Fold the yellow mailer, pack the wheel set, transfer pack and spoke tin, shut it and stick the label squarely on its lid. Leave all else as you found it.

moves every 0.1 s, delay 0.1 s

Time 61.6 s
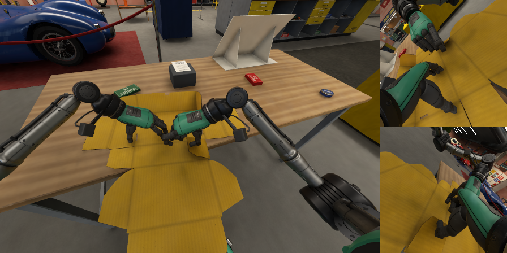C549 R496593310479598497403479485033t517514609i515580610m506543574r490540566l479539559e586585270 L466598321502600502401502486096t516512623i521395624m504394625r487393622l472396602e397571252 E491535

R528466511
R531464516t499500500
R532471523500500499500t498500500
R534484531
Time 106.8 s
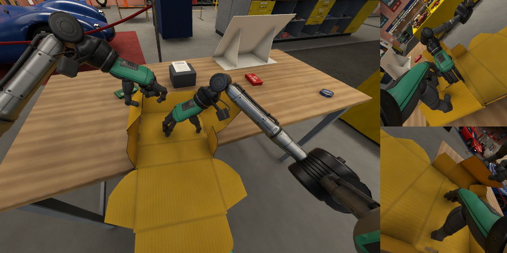C549 R497599329497600501401498486096t515490622i521606624m504607625r487607621l472604602e580577282 L470567331509600502402509483034t517487609i515419611m506457575r490460566l479461559e403559267 E491535

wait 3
Rt499502501
hold
hold
L495491503t499501504i500498503
Rm502479502 L490481505t498507513i500492512
Rt500503500 L488476505t499511515i500492514
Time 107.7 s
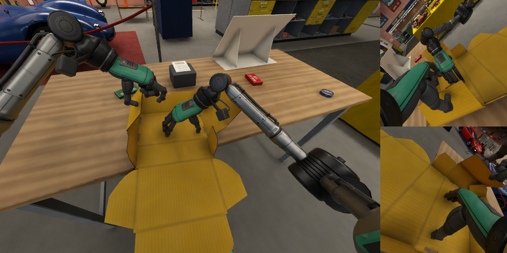C549 R497599329497600501401498486096t515489622i521606624m504606625r487607621l472604602e580577283 L469566332509600502402509483035t518488610i515419612m506457575r490460566l479461559e403558267 E491535

L489478505t500508510
L493486504t500502503i500496503
Lt502498500
Lt501501500
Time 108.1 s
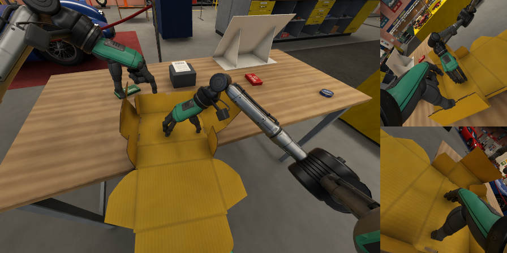C549 R497599329497600501401498486096t515490622i521606624m504605625r487607621l472604602e580577282 L465557333509600502402509483051t517498625i515409626m506457575r490460566l479461559e402554269 E491535

Rm501482503 Lt498503500
Rm501484503
Rm501487503
Rm501488503 L501501502
Rm501489503
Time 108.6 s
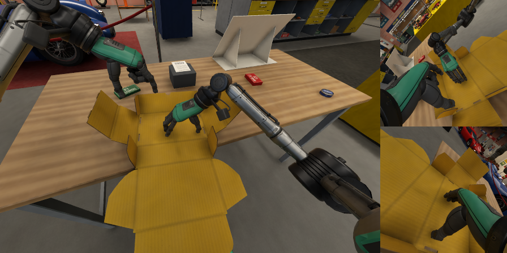C549 R498598329497600501401497486096t516491622i521606624m504601626r487607621l472604602e580577282 L465557333509600502402509483053t516500625i515407626m506457575r490460566l479461559e402554269 E491535

Rm501490502 L501501502
Rm501491502
hold
Rm500492502
Rm500493502
Rm500494502
Rm501495502
Rm501496502
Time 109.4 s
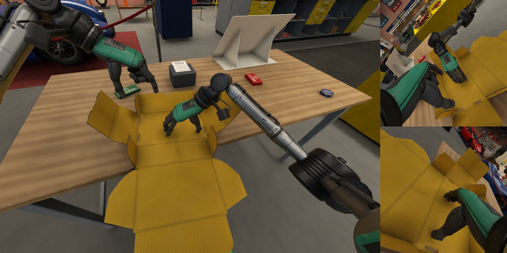C549 R498598329497600501401498486096t515492622i521606624m504603625r487607621l472604602e580577282 L465557333509600502402509483053t516500625i515407626m506457575r490460566l479461559e402554269 E491535

Rm501497502
Rm501498502
hold
Rm501499502
Rm500500502
hold
Rm500501502
Rm500502502
hold
Rm500503502
Rt500499500
Rm500504501
hold
Rm500505501
Rt501499500
Rm500506501
Rm500506500
hold
Rm500507500
Rm500507500 Li500499500m500500501
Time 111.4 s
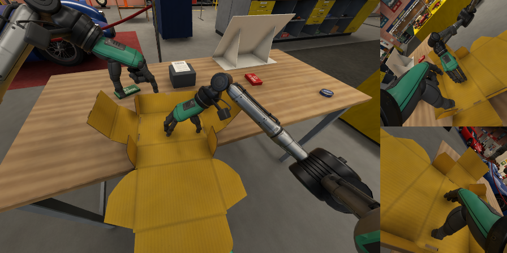C549 R498598329498600502401498486096t515493623i521606624m504604626r487607621l472604602e580576282 L465557333509600502402509483053t516500625i515407626m506457575r490460566l479461559e402554269 E491535

Lt499503500i502496500m499499513r499500504l500501502
Rm500508500 Lt500508500i504491500m498487534r499497528l502504514
Lt500511499i505490499m498456546r497470552l499488540
Lt500508498i504493498m499447533r496439547l493455545
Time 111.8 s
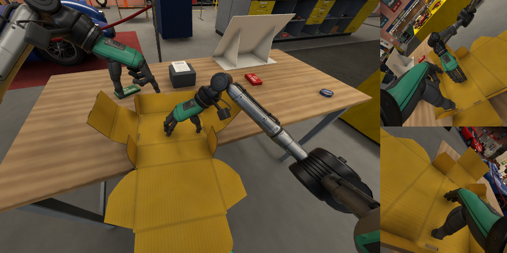C549 R498598329498600502401498486096t516494623i521606624m504605626r487607621l472604602e580576283 L465557333509600502402509483067t515506625i518399625m505450602r490460586l480465570e402554269 E491535

Rm499509500 Lm500456514r497440523l491435524
Rt501498500m499509499 Lm500477501r501469503l495453502
Lt500501500m500489500r501487498l500480495
Rm499510499 Lr501494499l501493497
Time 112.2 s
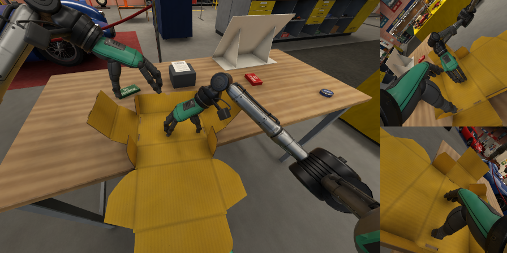C549 R498598329498600502401498486096t515494623i521606624m504605625r487607621l472604602e580576283 L465557333509600502402509483096t515512623i521398625m504397626r487398622l472402605e402554269 E491535

Lm500498500l500495497
Rt502498500
hold
Rm500504500
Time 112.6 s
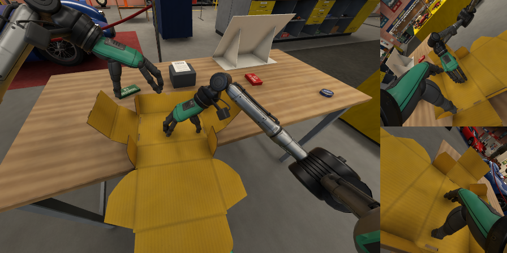C549 R498599329499600501401499486096t515493623i521606624m504611624r487607621l472604602e580576283 L465557333509600502402509483096t515512623i521398626m504393626r487393622l473399604e402554269 E491535

Rm500502501
Rm500500501 L500501501t500499501i500498500m500501500r500501500l499502501
Rm500498502 L498504487503500504500t500494502i500504500m500507500r500507500l499507503
Rm500496502 L495508468507499510500t500488501i500510500m500512500r500512500l500510504e477502479
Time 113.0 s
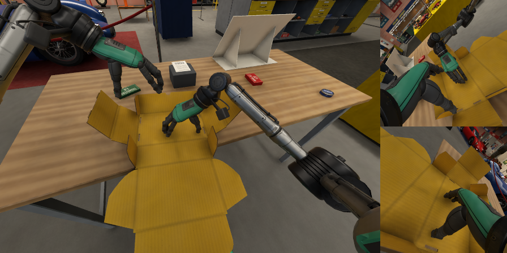C549 R498599329499600501401500486096t516492623i521605624m504614624r487607621l472604602e580576283 L465557331506600504402507483096t515510624i521399626m504396626r487396622l473404607e401554268 E491535

Rt502499500m500494502 L494510456509498513500t500486501i500512500m500511500r500512500l500512503e471501472
Rm500493502 L494511454509498513500t500490500i500510500m500511500r500512500l500512501e474500471
Rt503500500m500492503 L495514455508499512500i500511500m500512500r500512500l499507499e477500471
Rm501491503 L495518458507499512500t500496499i500511500m500512500r500512500l499504498
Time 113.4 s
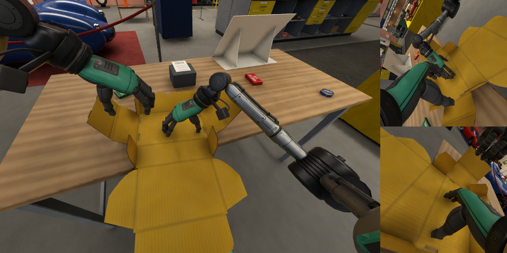C549 R498599329499600501401499486096t516492623i521605624m504613624r487607621l472604602e580576283 L462561314489598516402492480070t515496625i521413626m504410626r487410622l473420611e392554258 E491535

R499505507499497497500m501489503 L497529467505499509500t500491500i500511500m500512500r500512500l499499499
R493493518499492497500m501488503 L500538480t500490500i500505500m500505500r500505500l500501500
R486489531500488497500t500499500m499487502 L500531490t500491500i500503500m500506500r500504500
R480491539500484498500t498497500m499496500 L499514497t500500499i500503500m500502500
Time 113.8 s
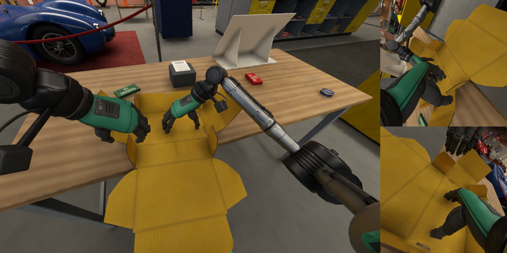C549 R496597334500600500403501478096t518492623i521605624m505603627r487607621l472604602e576574286 L461574301479595522404483479050t515487625i521424626m504422626r488422622l472422609e384556246 E491535

R484495529500488499500t497496500m499504499 L500502499500500500500t501488498i500509498m500506498
R493497512501495500500 Lt500497500i501500500m500501500
R499499502501499500500m500504499 Lt500492500i500502500m500502500
Lt499502501i500496501m500499501
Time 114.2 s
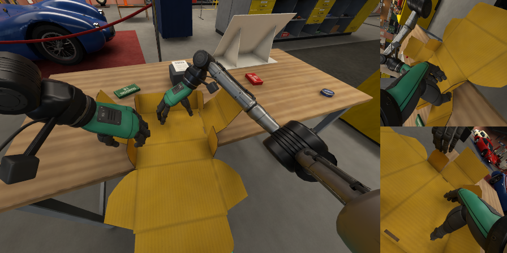C549 R491595344501600501407502464096t515487623i521605624m504605626r487607621l472604602e563566294 L461575301479595522404483479038t515480624i521428625m504426625r488424622l472423609e384556244 E491535

Lm500499500
R500501500
Lt500501500
R501501499 L499500499
hold
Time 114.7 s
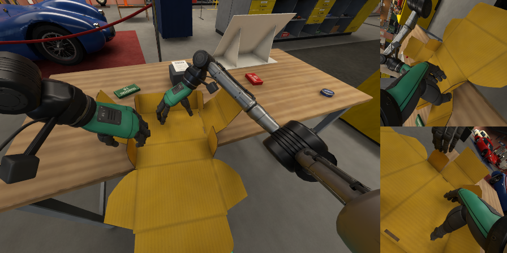C549 R491595344502600501407502465096t515487623i521605624m504606625r487607621l472604602e563566294 L461575301479595522404483479041t515481625i521426626m504425625r488424622l472423609e384556244 E491535

R500501500
hold
hold
R500506500 L500509499t500495500i500505500m500504500r500504500l500503500
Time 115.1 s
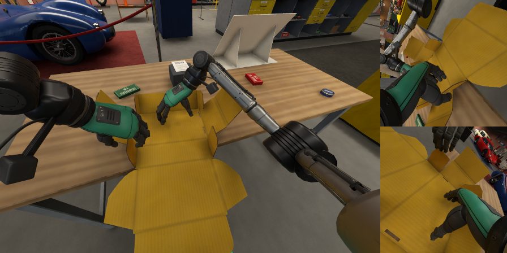C549 R491595344502600501406502465096t515487623i521605624m504606625r487607621l472604602e563566294 L460575300479595522404483479041t515481625i521426626m504425625r488424622l472423609e384556244 E491535

R500512500 L500518499t500494500i500506500m500505500r500505500l500504500
R500516499 L500522499501500500500t500494500i500507500m500505500r500505500l500504500
R500514499 L501520498t500495500i500506500m500505500r500505500l500505500
R501514499 L500513499t500495500i500507500m500505500r500505500l500505500
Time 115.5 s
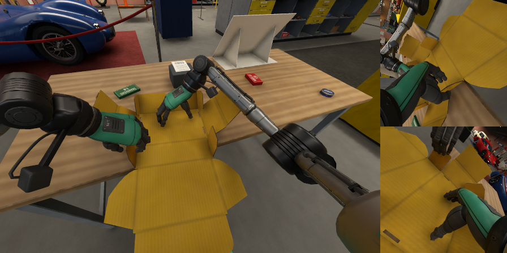C549 R491598344500600501406500465096t515487623i521605624m504606624r487607621l472604602e563567294 L460583300479595523404483478029t515475625i521433626m504430625r488430622l472427609e383558241 E491535

R501513500 Lt500495500i500507500m500505500r500505500l500505500
Rm500501502 Lt500495500i500507500m500505500r500506500l500505500
Lt500495500i500507500m500505500r500506500l500505500
Lt500495500i500507500m500505500r500506500l500506500
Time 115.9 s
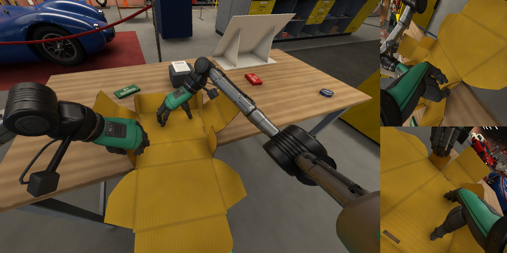C549 R490599344498600501406498465096t515487623i521605624m504606624r487607621l472604602e563568293 L460585300479595523404484478013t515468625i521442626m504438625r488438622l472435609e382559240 E491535

Rt500501500m500501503 Lt500495500i500507499m500505500r500506500l500506500
Rm500502503 Lt500494500m500505500r500506500l500506500
Lt500494500m500505500r500506500l500506500
Lt500499499i500501500m500505500r500506500l501506500
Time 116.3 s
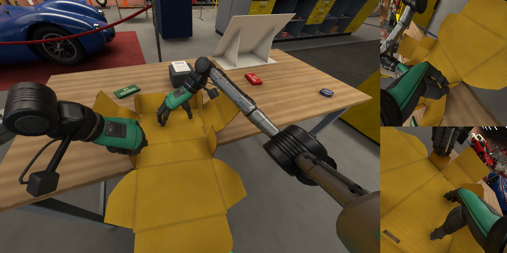C549 R491599344497600501406498465096t515488623i521605624m504606625r487607621l472604602e563568293 L460585300479595523404484478003t515464625i521448626m504443625r488444622l472441609e382559240 E491535

Rm499502502 Lm500505500l501505500
Lt501486495i500507497m500502498r500505499l500506500
Rt499501500 Lt502473490i499512495m500503497
Rm499502501 Lt504465485i498516493m500505496r501505498
